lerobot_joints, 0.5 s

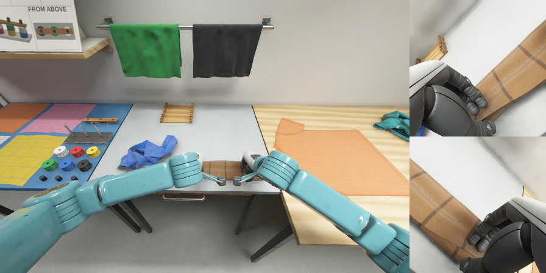R joints 40 34 -49 121 14 -89 56, 487 -150 791, 2 0 -100, 100 -1 2, 20, tips 15 29 124, 21 64 125, 4 64 125. L joints 59 19 -73 109 15 -93 74, 489 26 791, 2 -1 -100, -100 1 -2, 20, tips 15 -30 125, 21 -64 125, 4 -65 125. Torso joints 234. Base. Head 0 45. Camera 180 0 1291, 71 0 -71, 0 -100 0
{"right_j1.pos": 39.5, "right_j2.pos": 33.6, "right_j3.pos": -48.8, "right_j4.pos": 121.2, "right_j5.pos": 13.7, "right_j6.pos": -89.2, "right_j7.pos": 55.8, "right_grip.pos": 21, "right_thumb_x.pos": 15.1, "right_thumb_y.pos": 29.1, "right_thumb_z.pos": 124.5, "right_index_x.pos": 21.0, "right_index_y.pos": 63.9, "right_index_z.pos": 125.3, "right_middle_x.pos": 4.2, "right_middle_y.pos": 64.0, "right_middle_z.pos": 124.9, "left_j1.pos": 59.0, "left_j2.pos": 18.6, "left_j3.pos": -73.3, "left_j4.pos": 109.2, "left_j5.pos": 15.0, "left_j6.pos": -93.5, "left_j7.pos": 74.4, "left_grip.pos": 21, "left_thumb_x.pos": 15.4, "left_thumb_y.pos": -29.6, "left_thumb_z.pos": 124.6, "left_index_x.pos": 21.2, "left_index_y.pos": -64.3, "left_index_z.pos": 125.2, "left_middle_x.pos": 4.2, "left_middle_y.pos": -64.6, "left_middle_z.pos": 125.0, "t1.pos": 234.2, "forward.pos": 0.0, "left.pos": 0.0, "turn_left.pos": 0.0, "pan.pos": 0.1, "tilt.pos": 45.0}

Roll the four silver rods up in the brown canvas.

{"right_j1.pos": 41.5, "right_j2.pos": 32.4, "right_j3.pos": -48.3, "right_j4.pos": 117.5, "right_j5.pos": 14.8, "right_j6.pos": -87.8, "right_j7.pos": 54.2, "right_grip.pos": 21, "right_thumb_x.pos": 15.0, "right_thumb_y.pos": 29.2, "right_thumb_z.pos": 124.4, "right_index_x.pos": 20.9, "right_index_y.pos": 63.8, "right_index_z.pos": 124.9, "right_middle_x.pos": 4.2, "right_middle_y.pos": 64.1, "right_middle_z.pos": 125.0, "left_j1.pos": 60.8, "left_j2.pos": 18.1, "left_j3.pos": -73.2, "left_j4.pos": 105.4, "left_j5.pos": 16.6, "left_j6.pos": -90.7, "left_j7.pos": 73.4, "left_grip.pos": 21, "left_thumb_x.pos": 15.6, "left_thumb_y.pos": -29.7, "left_thumb_z.pos": 124.6, "left_index_x.pos": 21.9, "left_index_y.pos": -64.7, "left_index_z.pos": 125.5, "left_middle_x.pos": 4.2, "left_middle_y.pos": -64.8, "left_middle_z.pos": 125.1, "t1.pos": 233.6, "forward.pos": 0.1, "left.pos": 0.0, "turn_left.pos": 0.0, "pan.pos": 0.1, "tilt.pos": 44.9}
